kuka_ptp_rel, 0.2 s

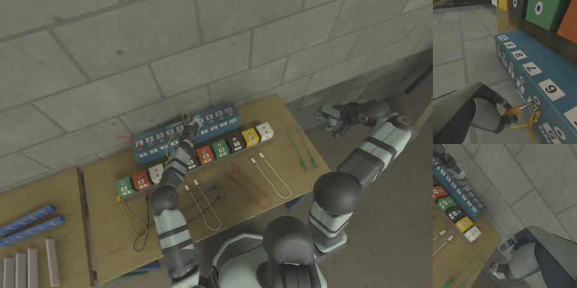R joints 165 -11 -74 100 -76 -35 2, 391 -383 1233, 0 0 -100, 100 0 0, 15, tips 13 20 104, 12 59 106, 5 36 62, -8 34 55. L joints 107 3 45 55 13 3 -106, 756 19 974, 74 26 -62, -34 94 -1, 3, tips 12 -28 105, 13 -50 105, 6 -38 54, -8 -36 48. Torso joints 702. Base. Camera 122 75 1915, 45 -12 -89, -38 -92 -6

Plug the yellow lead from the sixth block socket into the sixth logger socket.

R: GRIP(15.3)
L: PTP_REL {A1 -0.20, A2 0.29, A3 -0.37, A4 1.39, A5 -1.03, A6 2.20, A7 -0.31}
L: GRIP(0.0)
